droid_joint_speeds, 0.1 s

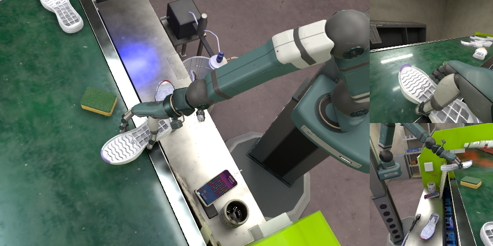R joints 45 25 111 -4 51, 520 -417 375, 57 8 -82, 11 -99 -2, 70, tips 15 0 125, 21 89 126, 4 81 126. Torso joints 741. Camera 811 -144 1356, -38 -18 -91, -61 79 10

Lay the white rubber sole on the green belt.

[-0.20, 0.49, -0.63, 0.12, 0.03, 0.43, 0.000, 0.000, 0.000, 0.000, 0.000, 0.000, 0.000, 0.000, 0.000, 0.000]
